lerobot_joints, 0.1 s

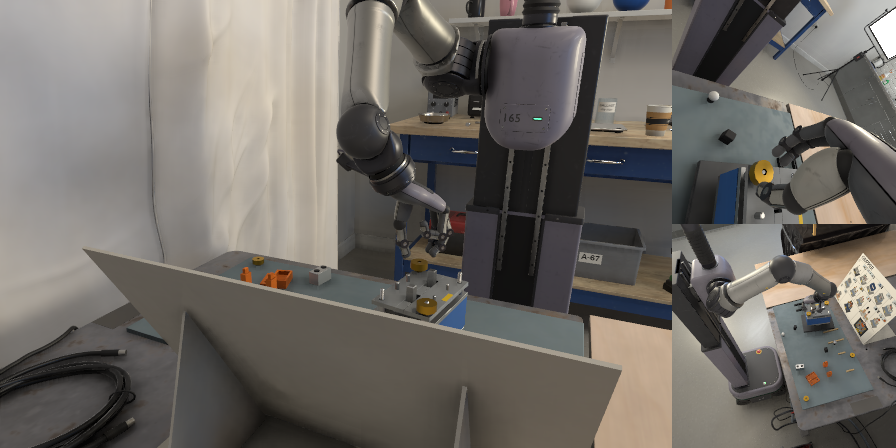R joints 123 12 14 86 9 -63 -138, 447 -92 891, 1 0 -100, -69 72 -1, 28, tips 12 19 104, 19 60 105, 5 59 105, -8 34 55. Torso joints 776. Base. Camera 1099 101 1146, -85 -43 -31, -45 89 0
{"j1.pos": 122.6, "j2.pos": 12.2, "j3.pos": 14.0, "j4.pos": 86.4, "j5.pos": 9.1, "j6.pos": -62.9, "j7.pos": -138.1, "grip.pos": 35, "thumb_x.pos": 12.1, "thumb_y.pos": 19.0, "thumb_z.pos": 104.4, "index_x.pos": 19.5, "index_y.pos": 59.8, "index_z.pos": 105.4, "middle_x.pos": 5.4, "middle_y.pos": 59.2, "middle_z.pos": 105.1, "ring_x.pos": -8.2, "ring_y.pos": 34.1, "ring_z.pos": 55.1, "t1.pos": 775.6, "forward.pos": 0.0, "left.pos": 0.0, "turn_left.pos": 0.0}

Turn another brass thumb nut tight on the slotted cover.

{"j1.pos": 118.0, "j2.pos": 5.3, "j3.pos": 17.4, "j4.pos": 77.7, "j5.pos": -4.3, "j6.pos": -76.5, "j7.pos": -154.5, "grip.pos": 35, "thumb_x.pos": 12.5, "thumb_y.pos": 19.4, "thumb_z.pos": 104.4, "index_x.pos": 19.5, "index_y.pos": 60.0, "index_z.pos": 105.4, "middle_x.pos": 5.4, "middle_y.pos": 58.7, "middle_z.pos": 105.1, "ring_x.pos": -8.3, "ring_y.pos": 34.3, "ring_z.pos": 54.8, "t1.pos": 775.6, "forward.pos": 0.1, "left.pos": 0.2, "turn_left.pos": 0.0}
